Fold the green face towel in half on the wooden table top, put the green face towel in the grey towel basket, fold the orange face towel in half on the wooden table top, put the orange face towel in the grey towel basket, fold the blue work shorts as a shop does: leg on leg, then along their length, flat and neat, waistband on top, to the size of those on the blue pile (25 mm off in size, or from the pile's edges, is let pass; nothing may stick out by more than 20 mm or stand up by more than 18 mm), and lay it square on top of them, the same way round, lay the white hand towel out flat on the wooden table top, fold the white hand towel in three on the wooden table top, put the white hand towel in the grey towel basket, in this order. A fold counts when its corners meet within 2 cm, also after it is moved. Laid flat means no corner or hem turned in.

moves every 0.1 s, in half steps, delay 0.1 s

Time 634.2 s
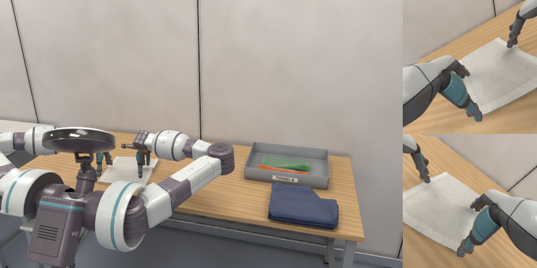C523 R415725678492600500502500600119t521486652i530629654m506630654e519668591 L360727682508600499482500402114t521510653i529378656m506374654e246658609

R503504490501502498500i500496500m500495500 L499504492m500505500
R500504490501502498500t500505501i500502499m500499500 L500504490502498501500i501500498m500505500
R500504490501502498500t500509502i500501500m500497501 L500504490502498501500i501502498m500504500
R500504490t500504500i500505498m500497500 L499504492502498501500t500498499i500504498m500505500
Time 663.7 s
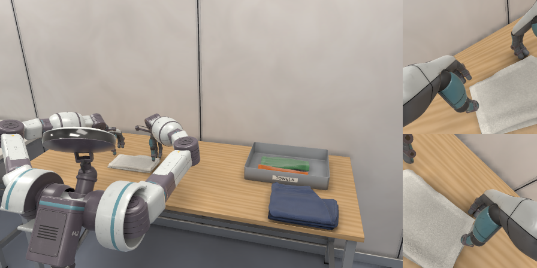C523 R426732728497597474511526596068t521513653i530602655m505602655e481671615 L367723735508600502477504403068t521486653i530398654m505397654e273653630

R497502490
R498502489
R501500491
R500500493
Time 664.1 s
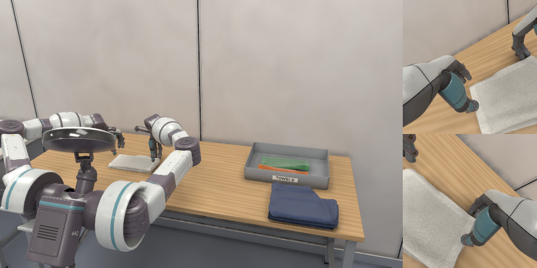C523 R425732726497597474511526596068t521513653i530602655m505602655e483671615 L367724735508600502476504403068t521486653i530398654m505397654e273653631

R500500493
R501500491
R503500492
R503500492
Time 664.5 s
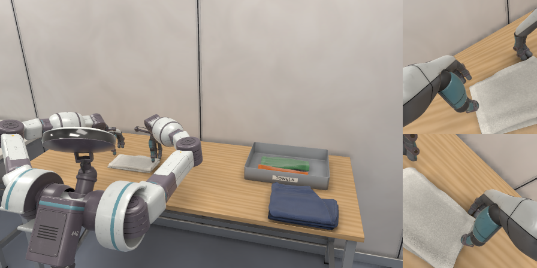C523 R426732725497597474511526596068t521513653i530602655m505602655e484670614 L367724735508600502477504403068t521486653i530398654m505397654e273653630

R501500491
R501500491
R500500493
hold
